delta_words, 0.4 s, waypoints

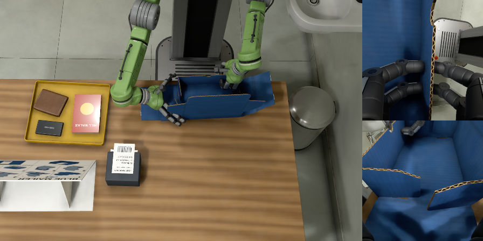R 59 1556 763, 87 47 16, 18 0 -98, 126, tips 18 -101 127, 18 103 128, -18 100 130, -18 -103 129. L 242 1549 853, -23 96 18, -7 -20 98, 0, tips 18 11 129, 18 -5 129, -18 -6 130, -18 9 130. Base. Camera 2399, 4 92 40, 100 -4 0

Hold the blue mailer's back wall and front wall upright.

R right 3 up 2 cw 2t500500500i500496502m500502499r500501500 L right 0 tipaway 0t500491495i500519485m500520482r500479486 B500500500
